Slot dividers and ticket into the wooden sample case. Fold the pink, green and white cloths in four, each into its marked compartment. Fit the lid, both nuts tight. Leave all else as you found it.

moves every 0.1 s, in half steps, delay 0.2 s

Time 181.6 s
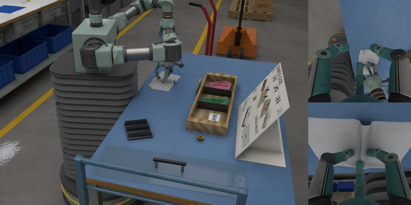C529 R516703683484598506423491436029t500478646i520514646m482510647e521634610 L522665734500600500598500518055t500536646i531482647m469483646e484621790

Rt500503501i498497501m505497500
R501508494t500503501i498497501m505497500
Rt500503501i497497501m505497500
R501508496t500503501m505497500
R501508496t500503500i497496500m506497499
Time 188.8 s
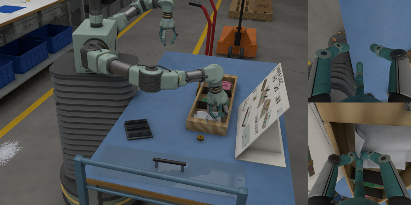C529 R578699574524596511432508573008t500487646i511506645m491504645e497638545 L522665734500600500598500518055t500536646i531483647m469483646e483621790

Rm499501501
hold
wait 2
R496490501 L498484500
R494482499 L498468500
R489462498 L498442498
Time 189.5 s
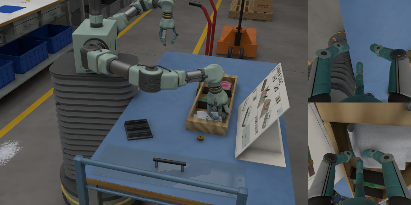C529 R578699574524596511432508573021t500482646i516509647m484509647e497638545 L522665734500600500598500518055t500536646i531483647m469483646e483621790

R487442495t500496500i504502500m496502500 L498424498
R482414492500502500500t500495500 L498424498
R478398484500504500500t500496500i503502500 L498438498
R466402467500510502500t500492500i507504500m493504500 L498464498
R453424445499518506500 L498482500
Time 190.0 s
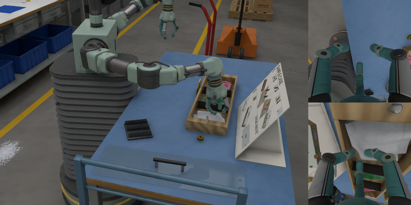C529 R576686573524596511433509574029t500477646i519511647m481511647e495632543 L522652734500600500598500518055t500536646i531483647m469483646e483614788

R437456418500528508500
R423484394500536510500
R414504380501540512500
R409512375501542512500
R407514375501542512500
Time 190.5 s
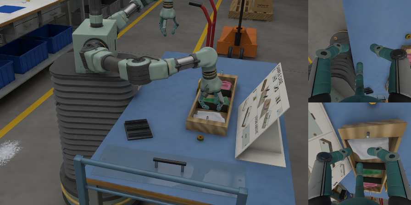C529 R565677559521597507446506584042t500471646i525514647m476514647e487626536 L522650734500600500598500518055t500536646i531483647m469483646e483613788

R407512375501542512500
R409512375501542512500
R409512375501542512500
R409514375501544512500
R409514375501544512500
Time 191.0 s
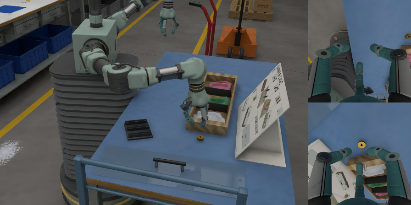C529 R546680532514599503473501596042t500471646i525514647m475514647e469629524 L522650734500600500598500518055t500536646i531483647m469483646e483613788

R409512375501544512500
R409512377501542514500
R410512381501540512500
R416510388501538512500
R433508408500532510500
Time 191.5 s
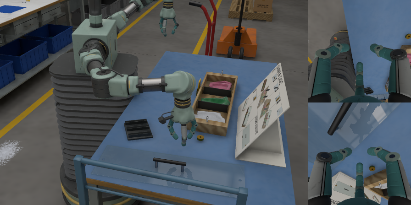C529 R528684506506600501504499600042t500471646i525514647m475514647e456631519 L522650734500600500598500518055t500536646i531483647m469483646e483613788

R450506433500524508500
R471502463
hold
L497498503
hold
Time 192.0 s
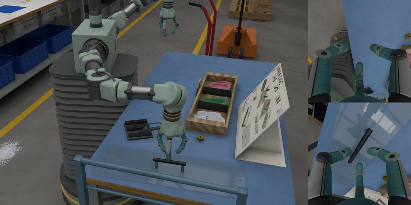C529 R516686490500600501522499598042t500471646i525514647m475514647e451632517 L522650734500600500598500518055t500536646i531483647m469483646e484613788

hold
hold
hold
R499494504 L499500504
R499494506
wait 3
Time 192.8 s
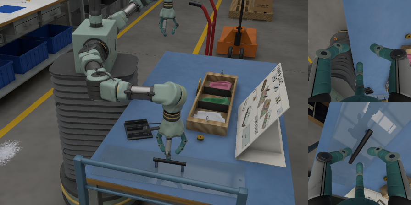C529 R516686490500600500522500598042t500471646i525514647m475514647e451632517 L522650734500600500598500518055t500536646i531483647m469483646e483613788

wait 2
R498500500
R500506500
R502514502i499499500m501499500
R502528502t500503499i494497498m505497498
R503542503t500499500i499500500m501500500
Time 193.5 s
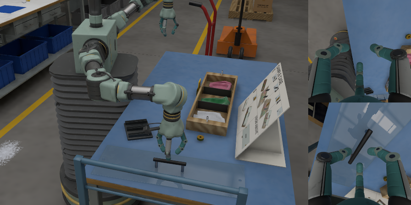C529 R516686490500600500522500597042t500471646i525514647m475514647e451633517 L522650734500600500598500518055t500536646i531483647m469483646e483613788

R500552502t500501500m499500500
R498554502t500500501
R498544500
R498532500
R498516500
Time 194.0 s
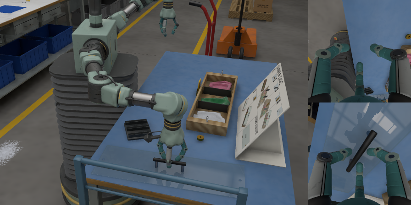C529 R517696490500600500522500598040t500472646i524514647m476513646e452636517 L522650734500600500598500518055t500536646i531483647m469483646e483613788

hold
hold
hold
Rt500505500i496498500m503498500
Ri496497500m504498500
Rt500505500i496497500m504498500
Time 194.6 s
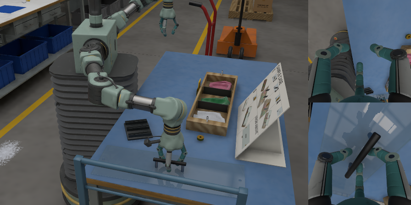C529 R517700490500600500522500598040t500472647i524514647m476513646e452637517 L522650734500600500598500518055t500536646i531483647m469483646e483613788

Rt500505500i496497500m504498500
Rt500505500i495497500m504498500
Rt500505500m504498500
Rt500505500i495497500m504498500
Rt500505500i495497500m504498500
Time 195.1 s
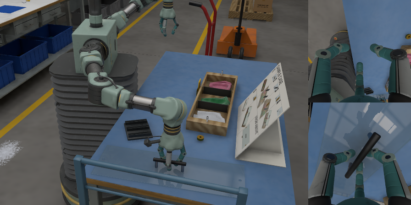C529 R517700490500600500522500598025t500481647i518510647m481510646e452637517 L522650734500600500598500518055t500536646i531483647m469483646e483613788

Rt500505500i495497500m504498500
Rt500505500i495497500m504498500
Rt500505500i495497500m504498500
Rt500505500i495497500m504498500
Rt500505500i495497500m504497500
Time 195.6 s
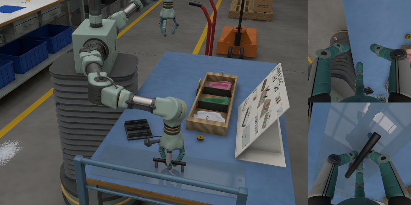C529 R517700490500600500522500598010t500489647i510506647m487507647e452637517 L522650734500600500598500518055t500536646i531483647m469483646e483613788

Rt500506500i495497500m504497500
Rt500500499i496498499m505497500
Rm505498500
Rm505497500
Rt500515493i484490489m514492490
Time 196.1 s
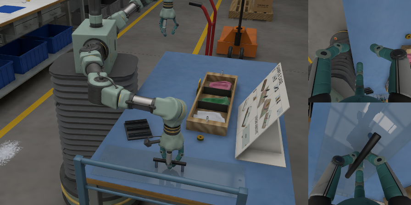C529 R517700490500600500522500598001t500491647i506504648m492504647e452637517 L522650734500600500598500518055t500536646i531483647m469483646e483613788

Rt500526485i471483476m526485477
Rt500533477i463479462m534481464
Rm533481466
Ri464479463
R499492504
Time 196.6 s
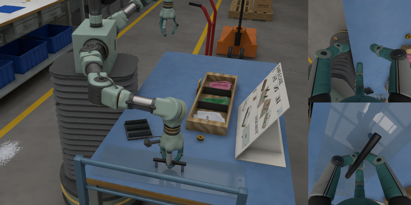C529 R517700490500600500522500597000t500494646i505503647m495503646e452637517 L522650734500600500598500518055t500536646i531483647m469483646e483613788

R499482504
R499470504
R498450502
R497428503e503474503
R497404503e505466505
R497388503e510456508
R499384504
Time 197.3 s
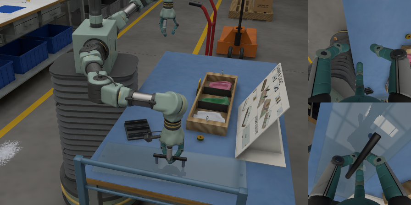C529 R517693490500600500522500598000t500494646i505503647m495503646e451635517 L522650734500600500598500518055t500536646i531483647m469483646e483613788

R499392504
R499408504
R497430503
R497454503
L497498503
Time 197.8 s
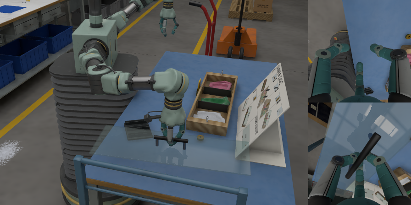C529 R517673490500600500522500598000t500494646i505503647m495503646e453627519 L522650734500600500598500518055t500536646i531483647m469483646e483613788

hold
hold
hold
R499488513498498498500
R503488522498494498500
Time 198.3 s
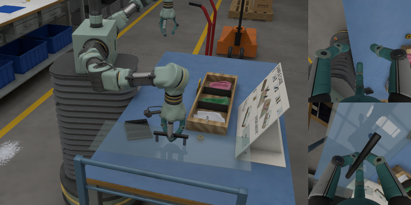C529 R517669490500600500522500598000t500494646i505503647m495503646e454625519 L522650734500600500598500518055t500536646i531483647m469483646e483613788

R506484538500488500500
R509484551500482500500
R516480570500476500500
R519478586500470500500
R523474605500464500500
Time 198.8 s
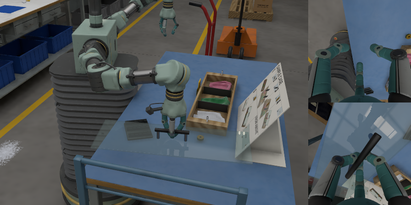C529 R518668495500600500515500599000t500494646i505503647m495503646e453625519 L522650734500600500598500518055t500536646i531483647m469483646e483613788

R528470619500458500500
R532468634498452500500
R536470644498448500500
R541472651500446500500
R546476652500448500500
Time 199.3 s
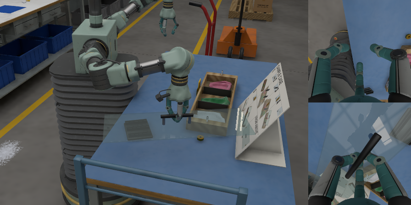C529 R524664518500600499487501599000t500494646i505503647m495503646e455623520 L522650734500600500598500518055t500536646i531483647m469483646e483613788

R551480648500450500500
R557484647500450500500
R562490644500452500500
R568494641500454500500e598476564
R573500637500456500500e600478574
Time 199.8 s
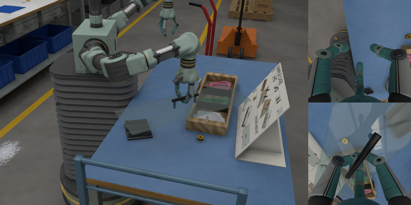C529 R537662551500600498449502586000t500494646i505503647m495503646e472618528 L522650734500600500598500518055t500536646i531483647m469483646e483613788

R579502634500458498500
R583508633500460498500
R587510632500460498500
R589510632500460498500
R588510630500460498500
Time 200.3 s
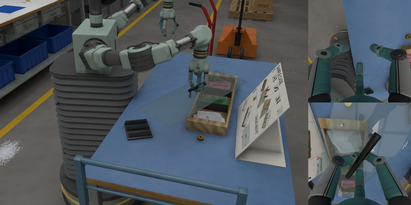C529 R552663576501600498427502569000t500494646i505503647m495503646e488615541 L522650734500600500598500518055t500536646i531483647m469483646e483613788

R582510623502462498500
R574510615500464500500
R565508600500468498500
R556506588500474498500
R547502572500478498500
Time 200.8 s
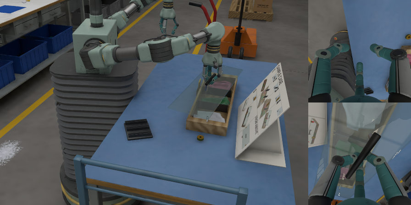C529 R570667602501600498411502546000t500494646i505503647m495503646e507615565 L522650734500600500598500518055t500536646i531483647m469483646e483613788

R539500557500482498500
R527498541500486498500
R519496529502490498500
R508494517
hold
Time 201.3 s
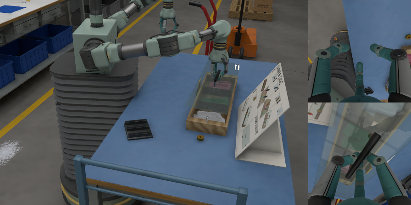C529 R579669616502600498405502532000t500494646i505503647m495503646e515616584 L522650735500600500598500518055t500536646i531483647m469483646e483613788

hold
hold
hold
hold
R495494495
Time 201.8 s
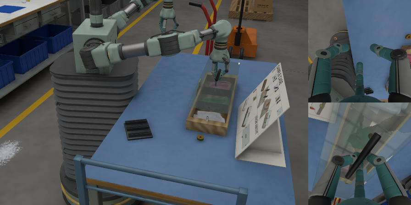C529 R581669618502600499405503531000t500494646i505503647m495503646e516617587 L522650734500600500598500518055t500536646i531483647m469483646e483613788

R492494493
hold
hold
hold
hold
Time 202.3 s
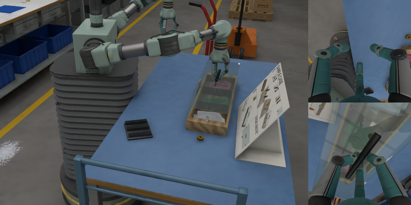C529 R580669617502600498405503531000t500494646i505503647m495503646e516617586 L522650734500600500598500518055t500536646i531483647m469483646e483613788

R496496499498500500500
R496502499
R496514499498500498500
R496522499
R496528499499500496500
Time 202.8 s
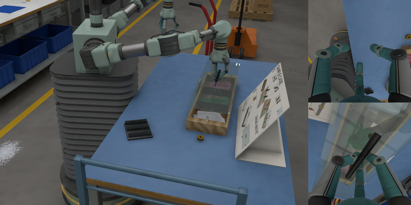C529 R580671617502600498405503531000t500494646i505503647m495503646e516617586 L522650735500600500598500518055t500536646i531483647m469483646e483613788

R496528501499500496500
R496522501
R494514501
R496506499498500498500
hold
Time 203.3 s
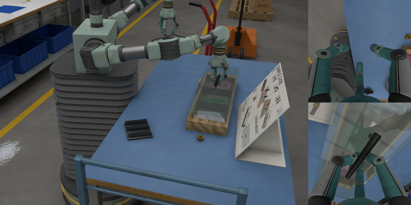C529 R580677618504600497405505531000t500494646i505503647m495503646e516621584 L522650734500600500598500518055t500536646i531483647m469483646e483613788

hold
hold
hold
hold
hold
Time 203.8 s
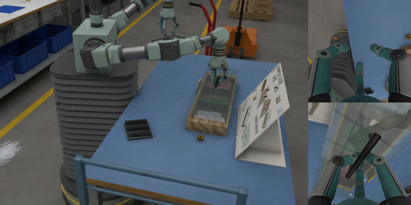C529 R580678618504600496405505531000t500494646i505503647m495503646e516621584 L522650735500600500598500518055t500536646i531483647m469483646e483613788

R496494499
hold
R495498497
R495500497
R495502497
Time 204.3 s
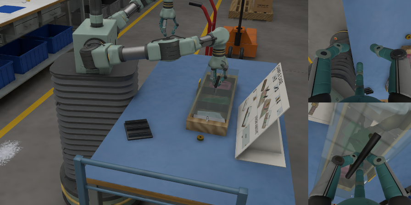C529 R580678618504600496405505531000t500494646i505503647m495503646e516622584 L522650735500600500598500518055t500536646i531483647m469483646e483613788

R496504499
R496506499
R496506499
R496508499
R495508497
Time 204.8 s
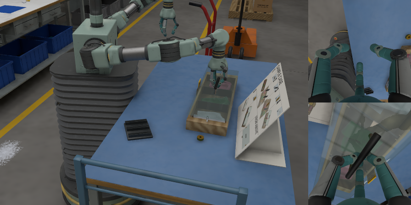C529 R580680618504600496405505531000t500494646i505503647m495503646e516623584 L522650734500600500598500518055t500536646i531483647m469483646e483613788

R495508497
R495508497
R496508499
R496508499
R496506499
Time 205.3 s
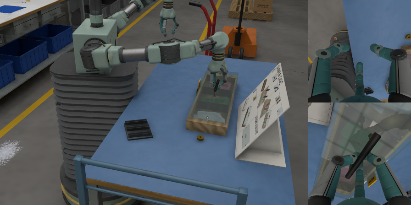C529 R580684617504600496405505531000t500494646i505503647m495503646e517625583 L522650734500600500598500518055t500536646i531483647m469483646e483613788

R496506499
R496508499
R496506499
R498504498
R498502498
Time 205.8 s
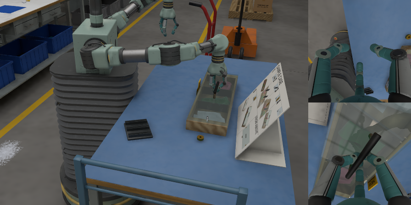C529 R580687618504600496405505531000t500494646i505503647m495503646e517626583 L522650735500600500598500518055t500536646i531483647m469483646e483613788

R496492499
R496492499
hold
hold
hold
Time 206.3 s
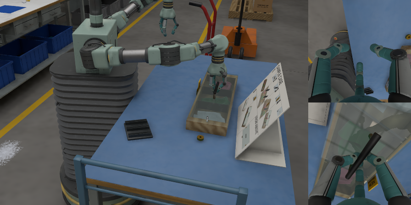C529 R580687618504600496405505531000t500494646i505503647m495503646e517627583 L522650735500600500598500518055t500536646i531483647m469483646e483613788

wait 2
R497498497t500525482i469482470m528484473
Rt500506493i489493488m510494489
Rt500484499i512506498m488507499
Rt500479500i520511500m481511501
Rt500480502i521512502m481511503
Rt500489502i515508503m488507503
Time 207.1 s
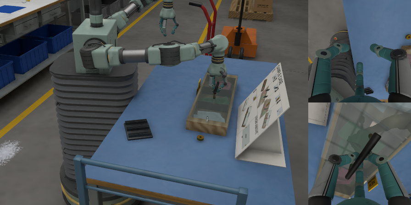C529 R580687617505600496405506531005t500488644i508505644m492505643e517627583 L522650735500600500598500518055t500536646i531483647m469483646e483613788

Ri505503501
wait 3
R496496499t500499500m499500500
R496492499i501500500m499501500
R496484499
R496468499
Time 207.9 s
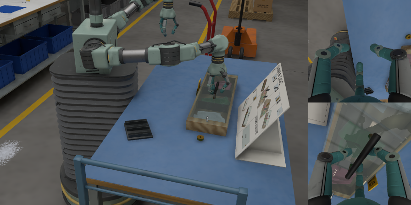C529 R580687617504600496405506531041t500472647i525514647m476514647e517627583 L522650735500600500598500518055t500536646i531483647m469483646e483613788

R493454497
R489444486502492500500
R482444467502480500500t500499500i500501500m499500500
R471460433502462500500
R462480402500444502500
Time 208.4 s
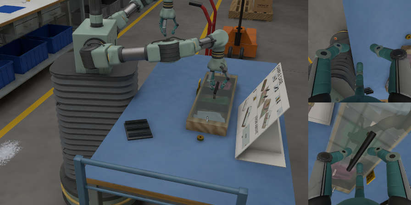C529 R579678616505600496404506527042t500471647i526514647m475515647e515622581 L522650735500600500598500518055t500536646i531483647m469483646e483613788

R454498375500430502500
R449508362501422504500
R448514358501420504500
R446514358501418504500
R448514358500418502500
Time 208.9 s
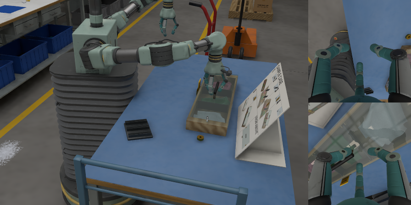C529 R572677595505600499401504486044t500470647i525515647m474515647e508619564 L522650734500600500598500518055t500536646i531483647m469483646e483613788

R446514358498418502500
R448516358498418502500
R448516358499416504500
R449516360499416504500
R449520364497420503500
